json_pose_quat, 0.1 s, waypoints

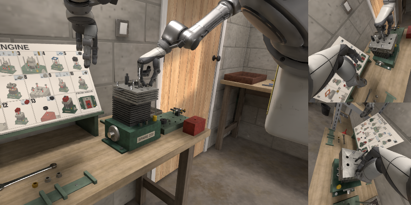R 610 -70 255, 0 0 -100, 55 83 0, 2, tips 17 38 134, 17 66 134, 7 47 77, -11 44 69. L 594 195 352, 0 0 -100, -81 58 0, 66, tips 12 -10 134, 26 -92 135, 7 -92 135, -11 -44 71. Base. Camera 42 512 422, 64 -71 -29, -73 -68 6
{"right": {"position": [0.610, -0.070, 0.255], "rotation": [0.001, 0.288, 0.958, 0.000], "gripper": 0.002, "thumb": [0.017, 0.038, 0.134], "index": [0.017, 0.066, 0.134], "middle": [0.007, 0.047, 0.077], "ring": [-0.011, 0.044, 0.069]}, "left": {"position": [0.594, 0.195, 0.352], "rotation": [0.001, -0.458, 0.889, -0.001], "gripper": 0.066, "thumb": [0.012, -0.010, 0.134], "index": [0.026, -0.092, 0.135], "middle": [0.007, -0.092, 0.135], "ring": [-0.011, -0.044, 0.071]}, "base": [0.000, 0.000, 0.000]}

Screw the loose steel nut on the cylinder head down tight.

{"right": {"rotation": [0.000, 0.290, 0.957, 0.001], "gripper": 0.000, "thumb": [0.017, 0.048, 0.131], "index": [0.018, 0.060, 0.133], "middle": [0.007, 0.046, 0.074], "ring": [-0.011, 0.044, 0.067]}, "left": {"position": [0.594, 0.194, 0.352], "rotation": [0.001, -0.455, 0.890, 0.000], "thumb": [0.012, -0.009, 0.134], "index": [0.026, -0.091, 0.135], "ring": [-0.011, -0.043, 0.071]}, "base": [0.000, -0.001, 0.000]}
